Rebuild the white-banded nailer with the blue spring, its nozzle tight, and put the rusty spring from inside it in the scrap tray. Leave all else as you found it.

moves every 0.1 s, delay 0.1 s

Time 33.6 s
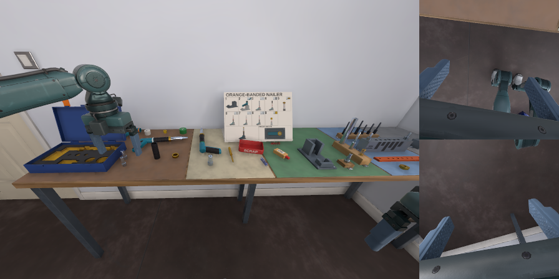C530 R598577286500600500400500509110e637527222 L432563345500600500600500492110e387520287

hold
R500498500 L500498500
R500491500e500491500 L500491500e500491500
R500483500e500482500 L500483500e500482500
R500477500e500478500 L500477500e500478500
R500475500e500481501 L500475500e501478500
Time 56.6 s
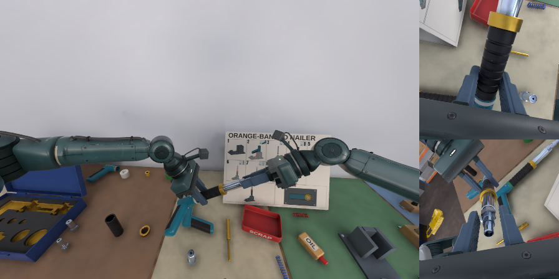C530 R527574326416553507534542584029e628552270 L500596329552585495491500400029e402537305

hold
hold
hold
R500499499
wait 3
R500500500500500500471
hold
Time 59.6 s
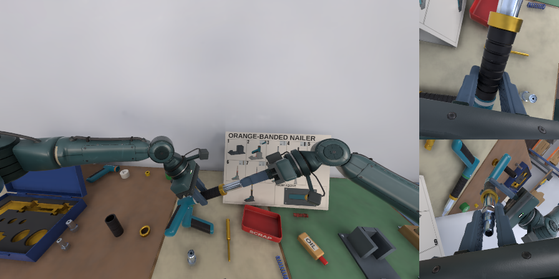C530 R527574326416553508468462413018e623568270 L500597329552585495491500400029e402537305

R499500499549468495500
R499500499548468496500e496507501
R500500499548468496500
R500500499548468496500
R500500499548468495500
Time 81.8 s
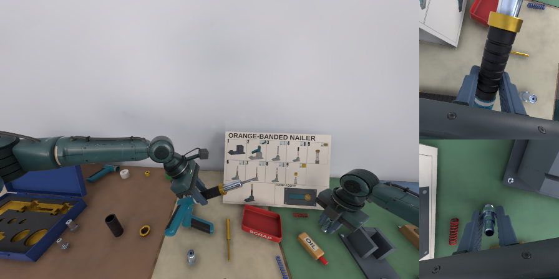C530 R604624321500600500539500408021e632564252 L500597329552585495491500400029e402537305

hold
hold
R500501500
R500503500
R500505500
R500504500
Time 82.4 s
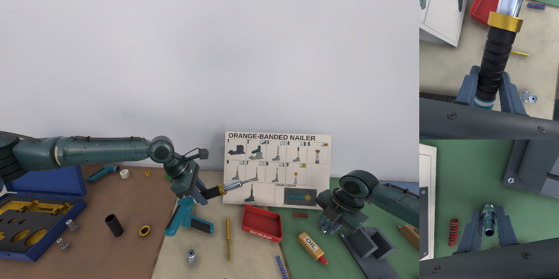C530 R604625321500600501539501408021e632565252 L500597329552585495491500400029e402537305

R500500500
hold
hold
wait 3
R500500499500500500511
hold
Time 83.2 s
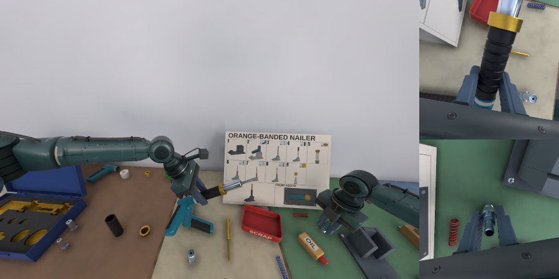C530 R604625321500600500539501408021e632564251 L500597329552585495491500400029e402537305

hold
hold
R500491500
R500472500
R496457501500501499500
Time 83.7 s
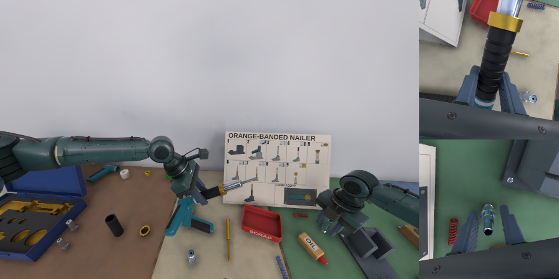C530 R604622321500600500539500408032e633563251 L500597329552585495491500400029e402537305

R490454501500502498500
R482456501499503496500
R475458502499504495500
R470460502500505494500e491491529
R467463502500506493500e489481534
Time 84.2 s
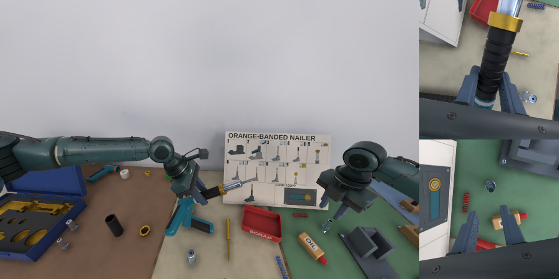C530 R595598322506600500534498406032e630559262 L500597329552585495491500400029e402537305

R464466502500506492500e486477537
R461470503500507492500e481473540
R458473503500508491500e475470542
R457475503501508491500e472464540
R456477503501508491500e467459537 Le500501500
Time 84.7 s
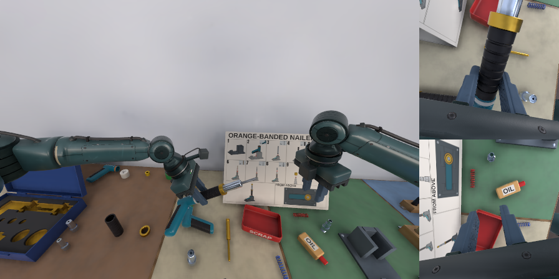C530 R574581323522598498521494402032e619544283 L500597329552585495491500400029e402538305

R455477503501508491500e460458535
R455476503502508491500e456457530
R455477503502508491500e452459525
R454479503502508491500e447460520
R454483502503507490500e443460514
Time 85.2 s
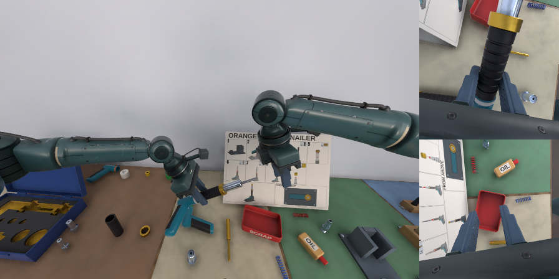C530 R549569324539592496505494400032e594521299 L500597329552585495491500400029e402538305

R453488502504507490500e439460507
R451493503504507490500e432465502
R460497503503506492500e442477499
R480499501e470489498
R496500500
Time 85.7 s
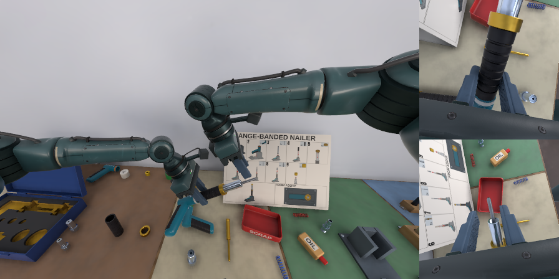C530 R526564326554584495491499400032e565505300 L500597329552585495491500400029e403538305

hold
R500500499500500500500
hold
hold
R508512499e505497498
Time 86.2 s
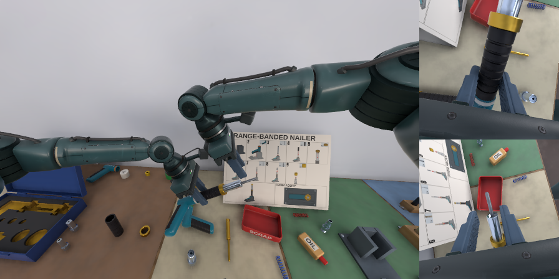C530 R526564326554584495491499400032e565505300 L500597329552585495491500400029e402538305

R515523498e508492495
R516522498500500501500e506490494
R511515499e505495497
R505508499
hold
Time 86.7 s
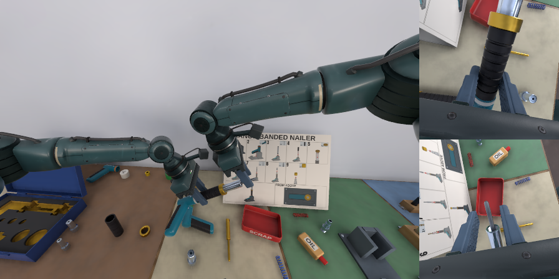C530 R532573325553585495491499400032e567503298 L500597329552585495491500400029e402538305

R500500500
hold
R500500500501500500468
hold
hold
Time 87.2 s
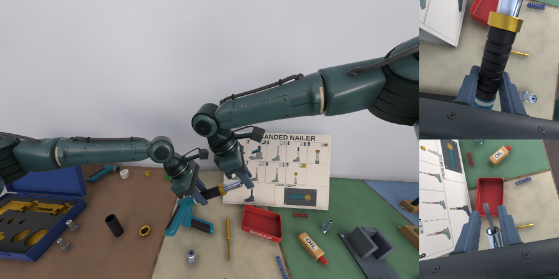C530 R532574325553585495491500400017e567503298 L500597329552585495491500400029e402538305

hold
hold
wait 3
R501499500
R508494499
R517488498
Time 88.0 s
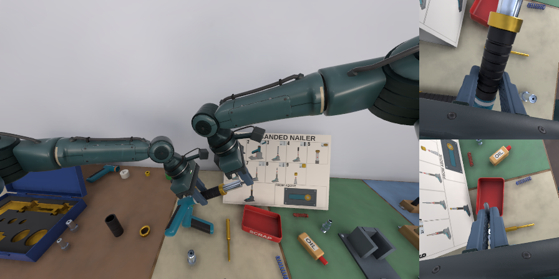C530 R532573325553585495491500400005e569502298 L500597329552585495491500400029e402538305

R529481497
R538476496499500500500
R542473496e536486479
R542474495e536487476
R541480488499498504500e543493474
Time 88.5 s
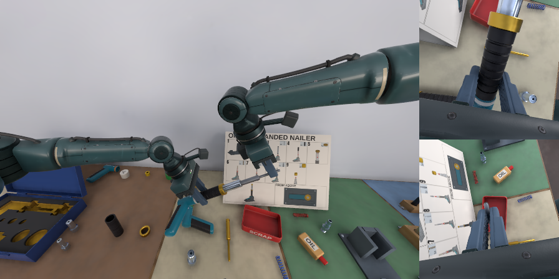C530 R550562323553585495492500400005e587496289 L500596329553585495491500400029e402538305

R540489482498495508500e552501470
R538506477498494511500e555511468
R535522474498493513500e554521468
R531532475498493513500
R530536476498493512500
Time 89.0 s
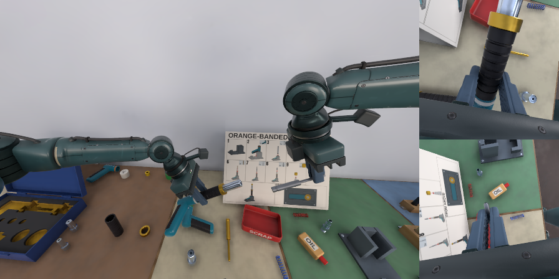C530 R571564312537593498503496400005e616504271 L500596329553585495491500400029e402538305

R530538476498493512500
R529539476499493512500
R528540477499493512500
R526541478499493512500
R524543480500494510500
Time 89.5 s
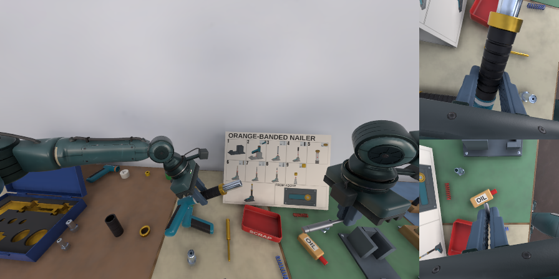C530 R587585300515599499517496402005e636528248 L500597329553585495491500400029e402538305

R521546482501495508500
R518548485500495507500
R515548488500496507500
R511544492
R506539495500499501500
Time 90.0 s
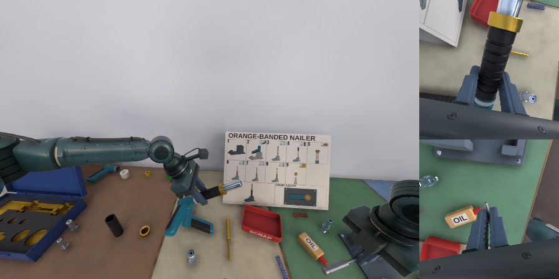C530 R597611292501600500525500403005e639542231 L500597329553585495491500400029e402538305

R502537498
R501535500e500504511 Le500499501
R500521500
R499506500
hold
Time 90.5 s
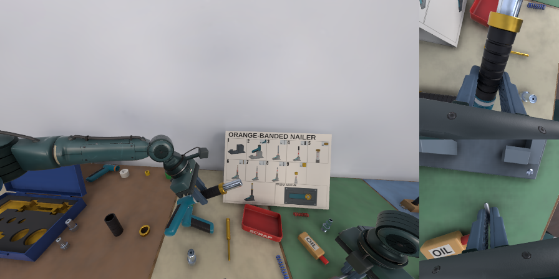C530 R598626291501600500526500404005e638542235 L500595329552585495491500400029e402537305

hold
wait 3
R501499501
hold
R500500500
hold
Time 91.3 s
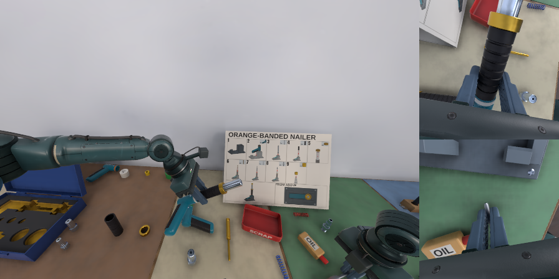C530 R598626291501600500526500403005e639542235 L500596329553585495491500400029e402537305

hold
R500500500
R500502500
R500504500
R500504500
R500504499
R500500500
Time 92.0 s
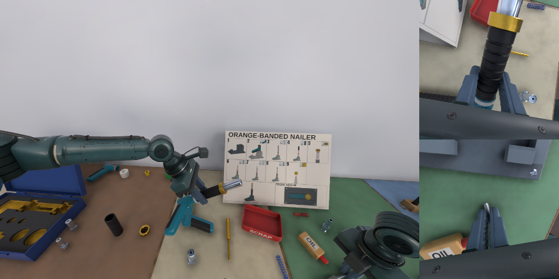C530 R598628291500600500526500404005e639542236 L500596329553585495491500400029e402537305

hold
R500499500
hold
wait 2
R500500499500500501519 L507503506503503510500
R500497499 L515508512506507520500
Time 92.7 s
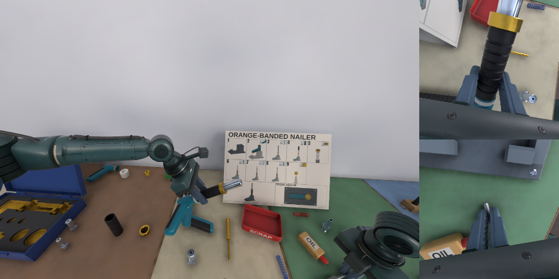C530 R598627291501600500526500403005e639542236 L500596329551586495491500400029e405536307

R500482500 L519509514506509524500
R499466500500499500500 L518509513505509524500
R493465501500494500500 L517508513505509523500e562486516
R486475503500487500500 L516509513504509523500e564490511
R476488505500478500500 L513512510505506524500e561492505
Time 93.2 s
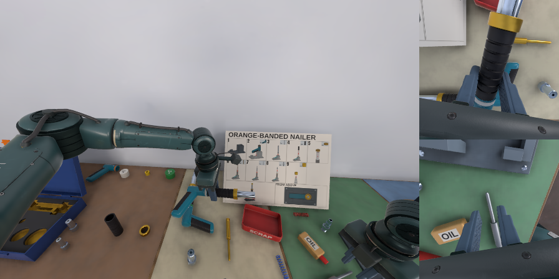C530 R596615292500600501532501405024e639542233 L510601337510600500473502404029e438528318

R468497506500471500500 L509515506506504524500
R465501507500468500500 L506515502507502523500
R465502507500467500500 L504512500507500520500
R465501507500468500500 L503505498506500516500
R465501507500468500500 L503498498504500513500
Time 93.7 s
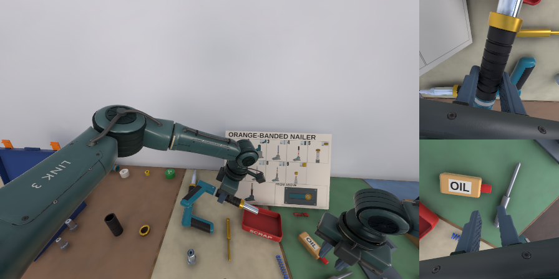C530 R579614295500600501578500437024e635536254 L514609339469595511468500405029e465529316

R465501507500468501500 L504494499504500512500
R465502507499468501500 L504494498504500512500
R465502507500468500500
R467502506500470500500 L500498499501500503500
R479500504500481500500 L499498500500500501500
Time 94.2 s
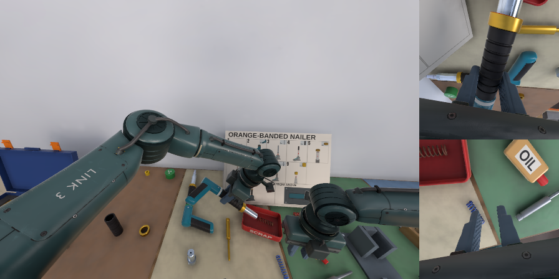C530 R559615299500600500600500493024e624534275 L516608338453587516468500405029e474530314

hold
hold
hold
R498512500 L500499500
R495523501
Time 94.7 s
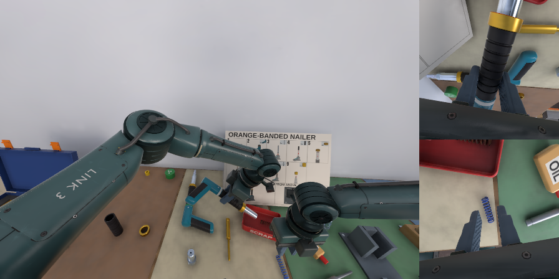C530 R556615299500600500600500504024e623535278 L516607338453587516468500405029e474530314

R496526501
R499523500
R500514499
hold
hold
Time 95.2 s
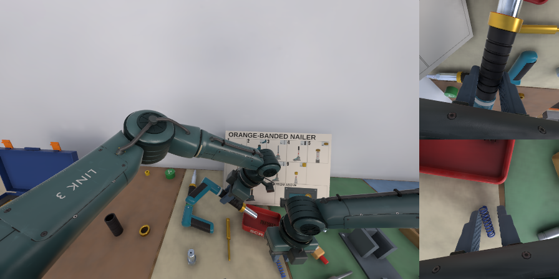C530 R555626300500600500600500504024e621540281 L516607338453587516468500405029e474530314

R501501500
R501499500500500500500 L500496500
R502489500 L501482499498500496500e491487501
R501477500 L501468499497500491500e478478503
R497470501500499500500 L497468497496499486500e466477505
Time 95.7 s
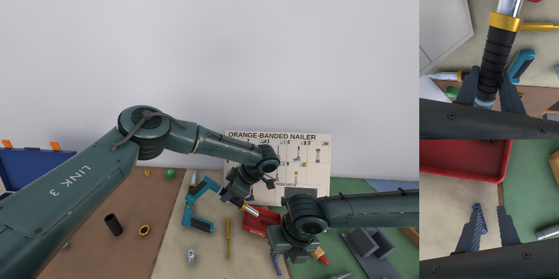C530 R555621300499600500600501504024e622538279 L516601338460590514468500405029e469525314

R494472502 L493478494496498483500e457484506
R495484502 L489489493496496479500e446492506
R498495501 L487496492496494476500e437500504
L484499491495493474500e433507500
L483500491495494474500e431512494
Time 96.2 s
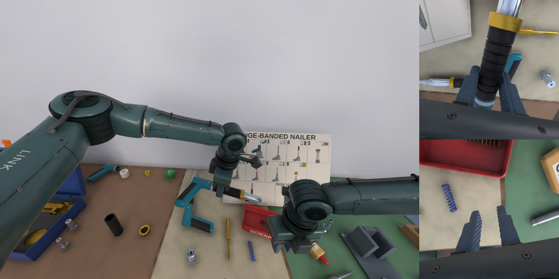C530 R553613300499600500600501505024e622534279 L510596334501600506477506403029e438523317

L483500491494494475500e434519489
L482500490493494475500e436523483
L482499490492494475500e441526478
L483498491492495476500e449525475
L490498495495497486500
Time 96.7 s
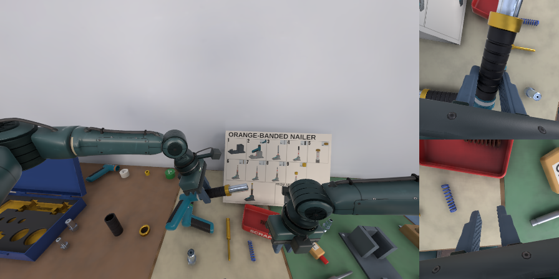C530 R553613300499600500600501505024e622534279 L501596329548588496490501400029e405535307

L496498499498499496500
hold
hold
R484501509499502499500 L485500500499500500500
R468502517499504499500e468498534 L473500501
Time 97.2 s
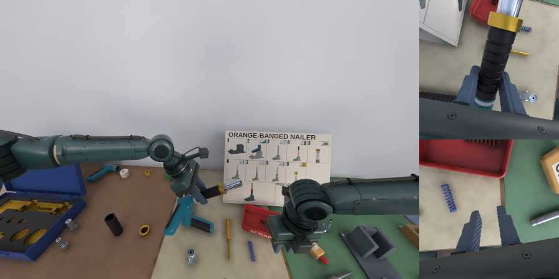C530 R551614302500600500600500504024e619534283 L497596329552585495491500400029e400537304

R460503521500504499500e463498536 L479501502
R464503520501504500500e466501529 L493499500
R479502511
R493500504
R499500500
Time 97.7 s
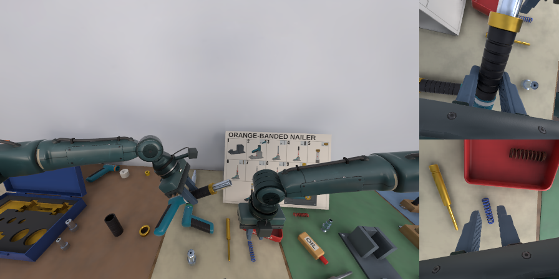C530 R537615309501600500600499499024e605534295 L492596329552585495491500400029e397538301

hold
R500502500 L500499500
R498511499
R497521499
R497525499500501500500
R499523499
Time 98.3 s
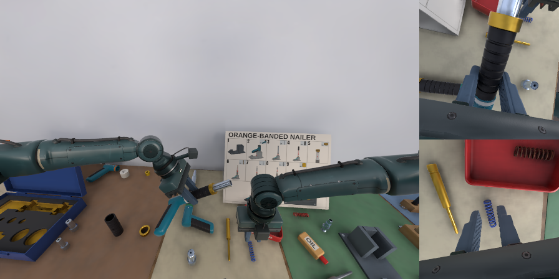C530 R536621309500600500600500498024e604539296 L492596329552585495491500400029e397538301

R500514499
hold
hold
hold
R500500500
R500503500501500501500
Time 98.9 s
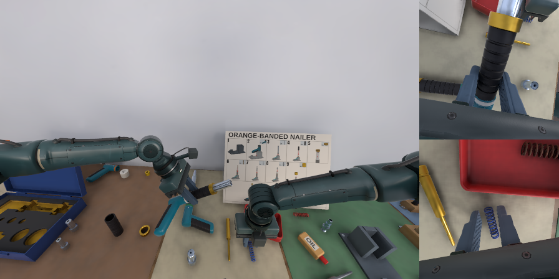C530 R535626309500600500600500498024e603541297 L492596329552585495491500400029e397538301

R500505500
R500505500
R500504500
R500504500
R501504500
